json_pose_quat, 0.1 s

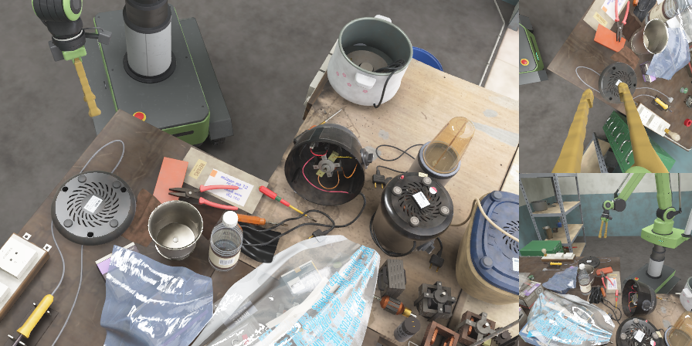R 614 -256 249, 33 10 -94, 94 5 33, 50. Camera 1504 -280 1429, -45 25 -86, 31 94 12
{"arm": {"position": [0.614, -0.256, 0.249], "rotation": [0.088, 0.673, 0.719, 0.148], "gripper": 0.050}}

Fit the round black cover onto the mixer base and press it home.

{"arm": {"position": [0.628, -0.252, 0.238], "rotation": [0.095, 0.727, 0.660, 0.162]}}
